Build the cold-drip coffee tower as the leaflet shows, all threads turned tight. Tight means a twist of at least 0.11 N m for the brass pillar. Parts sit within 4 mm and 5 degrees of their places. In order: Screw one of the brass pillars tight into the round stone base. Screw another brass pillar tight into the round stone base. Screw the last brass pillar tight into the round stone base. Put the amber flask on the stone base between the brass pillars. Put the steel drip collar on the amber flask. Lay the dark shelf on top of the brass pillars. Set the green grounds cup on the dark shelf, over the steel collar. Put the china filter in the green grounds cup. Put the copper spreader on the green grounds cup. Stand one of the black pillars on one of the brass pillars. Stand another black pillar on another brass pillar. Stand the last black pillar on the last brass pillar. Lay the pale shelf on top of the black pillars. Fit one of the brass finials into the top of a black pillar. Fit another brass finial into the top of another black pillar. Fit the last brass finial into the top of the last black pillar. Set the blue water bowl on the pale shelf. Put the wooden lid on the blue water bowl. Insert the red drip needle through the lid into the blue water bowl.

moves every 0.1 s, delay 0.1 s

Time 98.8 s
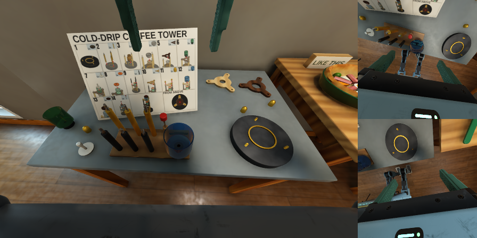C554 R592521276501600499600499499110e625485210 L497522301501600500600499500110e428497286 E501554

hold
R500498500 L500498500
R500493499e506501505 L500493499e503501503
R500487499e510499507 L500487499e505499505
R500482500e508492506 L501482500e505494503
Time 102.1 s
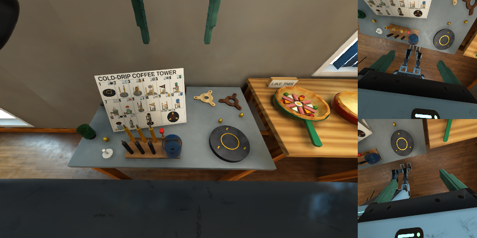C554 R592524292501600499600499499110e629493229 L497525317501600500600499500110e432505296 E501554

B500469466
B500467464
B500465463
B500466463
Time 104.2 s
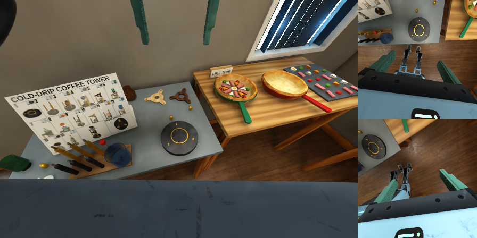C554 R592524292500600499600500499110e629493229 L494527316500600500600500497094e424504295 E501554

L453533493500510500460e443495483
L449537492499511500465e443508485
L449536492499511500500e446520487
L450537493500511500500e450526486
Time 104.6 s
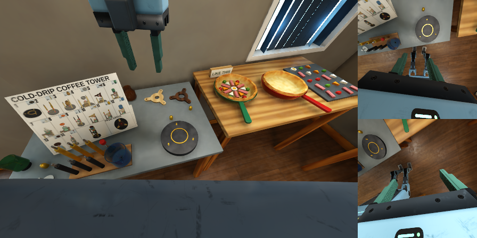C554 R592525292500600499600500499110e629493229 L471545313501600500598499480038e400508289 E501554

L451536492500512500500
L451536492500512501500
L450536492500511501500
L450537492500511500500
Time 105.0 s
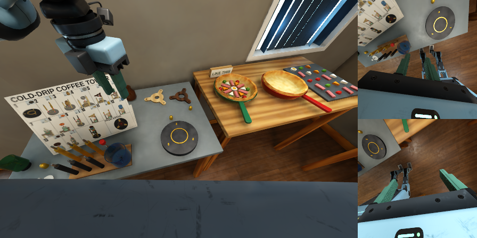C554 R592524292500600499600500499110e629493229 L452559310500600501594500465038e380521279 E501554

L450536493500511500500e462525465
L451536493499511501500
L451536492499511501500
L450537492500511500500
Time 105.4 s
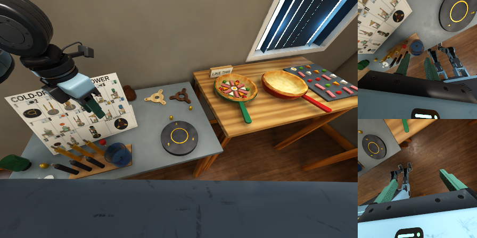C554 R592524292500600499600500499110e629493229 L427577306500600500585500448038e364532263 E501554

L451537493501511500500
L456536493500510500500
L463535494500509500500
L477533497500506501500
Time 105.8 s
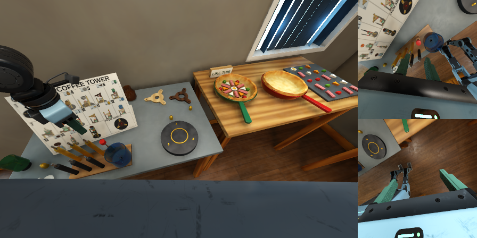C554 R592524292500600499600500499110e629493229 L408593303501600501576500435038e356540245 E501554

L492528499
L499516501
hold
hold
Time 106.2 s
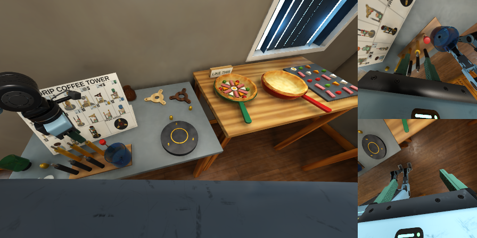C554 R592524292500600499600500499110e629493229 L405601302500600500575500434038e355542244 E501554

hold
hold
L500512499500500499500
L500525499
L500533499
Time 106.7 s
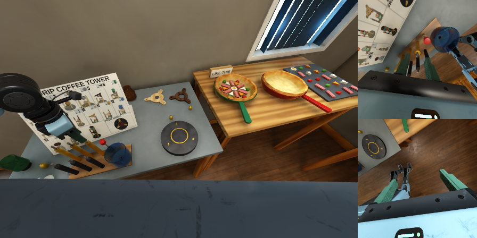C554 R592524292500600499600500499110e629493229 L405605302500600500575500434038e355543244 E501554

L500534500
L500532500
L500526500
L500515500
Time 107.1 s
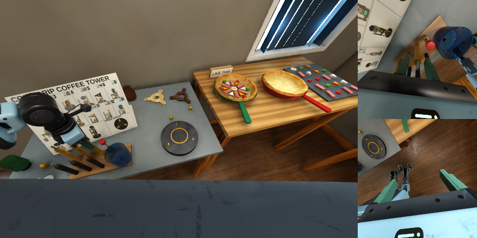C554 R592524292500600499600500499110e629493229 L405619302500600500575500434038e356547246 E501554

hold
hold
L500499500500500500477
hold
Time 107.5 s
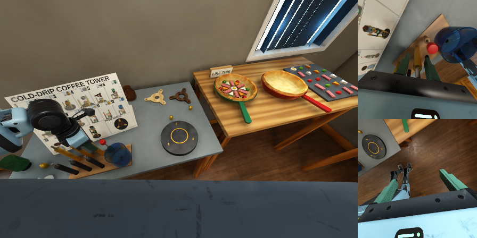C554 R592524292500600499600500499110e629493229 L405621302500600500575500434038e356547246 E501554

hold
hold
hold
hold
L500489500500500500495
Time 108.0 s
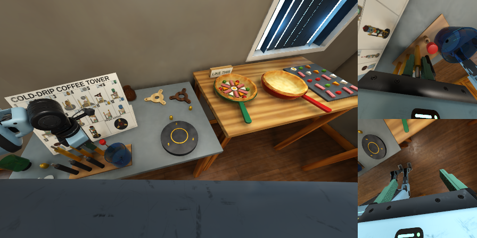C554 R592524292500600499600500499110e629493229 L405621302500600500575500434018e356547246 E501554

L500477500
L501470500
L503467500500499500500
L506460501500497500500e499489500
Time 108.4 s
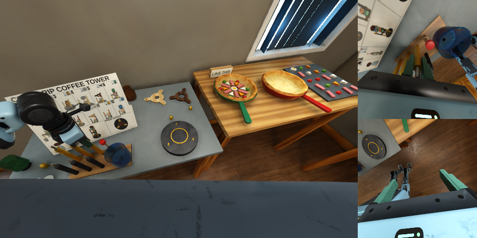C554 R592524292500600499600500499110e629493229 L406611302501600501575500434018e356544244 E501554

L508453502500495500500e502487506
L513448502500492500500e504487511
L520451503500489500500e507487519
L536471506500480500500
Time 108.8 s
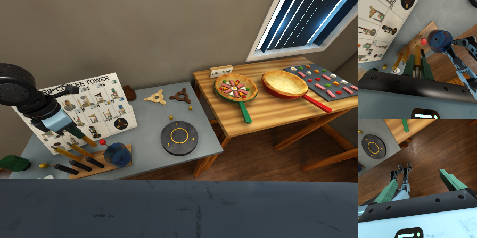C554 R592524292501600499600499499110e629493229 L412587303501600501583500444018e357538249 E501553

L551493508499471500500
L558505510500467500500
L558510510500466500500
L558511510500466499500e537495548
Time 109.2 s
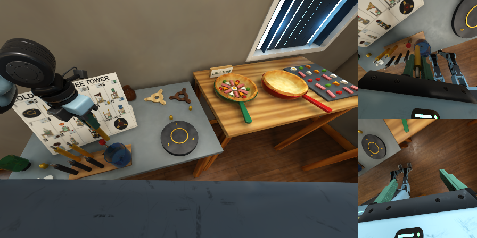C554 R592524292501600499600499499110e629493229 L432586306500600501598500481018e368536270 E501554

L558512509500466499500
L558511510501466500500
L558512510501466500500
L558511510501466499500
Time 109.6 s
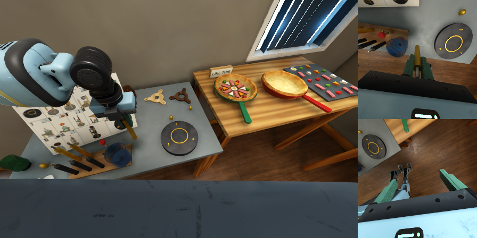C554 R592524292501600499600499499110e629493229 L458592311499600501595500531018e388536289 E501554

L558511509500466499500e553502530
L559510510500466499500e555501526
L559510510501465500500e556504521
L558511510501466500500e556506516
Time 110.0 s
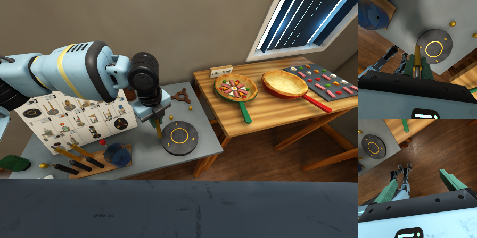C554 R592524292501600499600499499110e629493229 L484597315500600500567500574018e412537301 E501554

L558511510501466499500e555506511
L557512510501466499500e556508507
L552512510501469499500e553508503
L536517507500479500500
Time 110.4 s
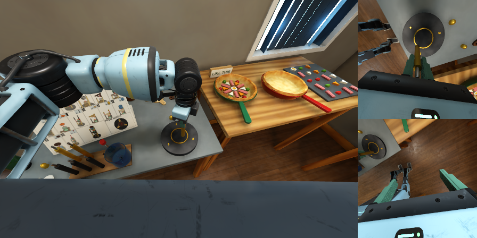C554 R592525292501600499600499499110e629493229 L509602320499600501523500597018e437541305 E501554

L517520504500489500500
L505517502
L500510501501499499500
L499506501
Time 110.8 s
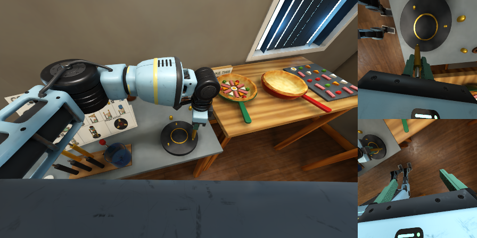C554 R592524292501600499600499499110e629493229 L517609321499600501508499600018e442545305 E501554

L499506500
hold
hold
L500499501
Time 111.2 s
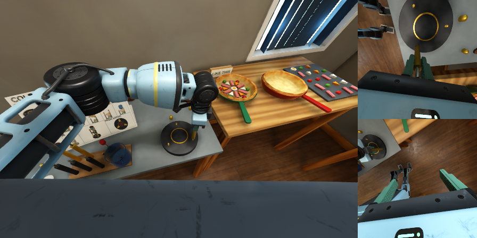C554 R592524292500600499600500499110e629493229 L516611321500600501508499600018e442546304 E501554

hold
L500500500
L500501500
L500503500499500500500
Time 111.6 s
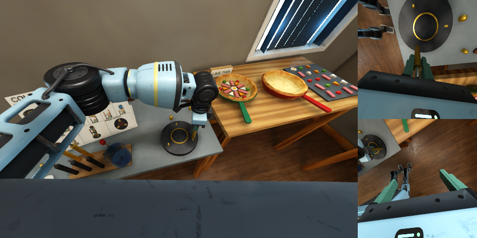C554 R592524292500600499600500499110e629493229 L516612321500600501508499600018e442546305 E501554

L501504500
L501504500
L500504500
L500505500
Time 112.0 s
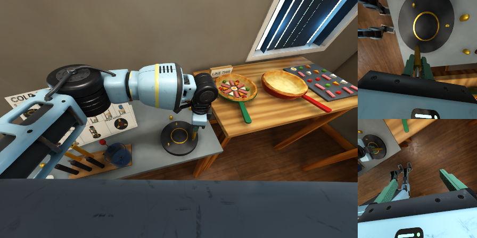C554 R592524292500600499600500499110e629493229 L517614321500600500508500600018e442547304 E501554

L500507500
L500508500500504500500
L500505500500524500500
L500501501500547500500e500497500
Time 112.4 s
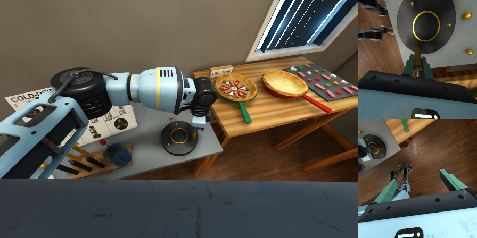C554 R592524292500600499600500499110e629493229 L517616321500600500523500597018e443549304 E501554

L500501501500557500500
L500501501500559500500
L500502501500559500500e500498500
L500502501500559500500
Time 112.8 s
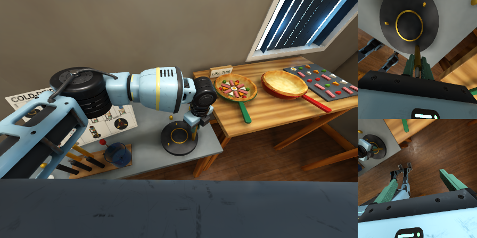C554 R592524292500600499600500499110e629493229 L517616322500600501594500534018e443548305 E501554

L500502501500559500500
L500502501500559500500e500499500
L500502501500559500500
L500502501500559500500
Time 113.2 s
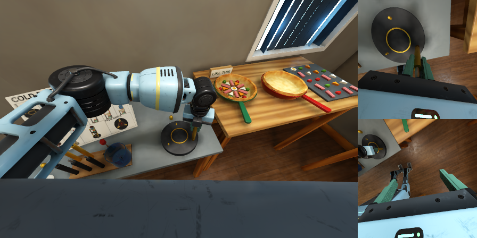C554 R592525292500600499600500499110e629493229 L517616322500600501591500459018e443548305 E501554

L500502501500559500500e501499501
L500502500500559500500
L500502500500559500500
L500502501500559500500e501499500
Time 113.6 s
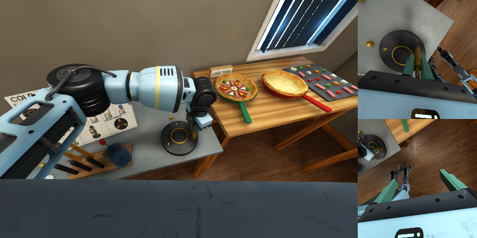C554 R592524292500600499600500499110e629493229 L517616321501600500525500403018e442547304 E501554

L500502500500559500500
L500502500500559500500
L500502500500559500500e501499500
L500502500500559500500
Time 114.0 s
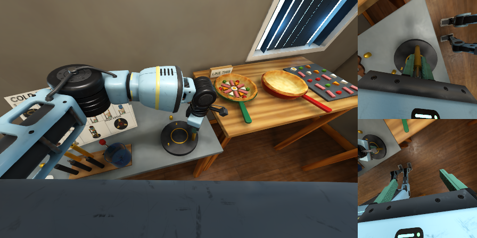C554 R592524292500600499600500499110e629493229 L517616321500600500432500427018e443547304 E501554

L500502500500559500500
L500502500500559500500e501499500
L500502500500559500500
L500502500500559500500
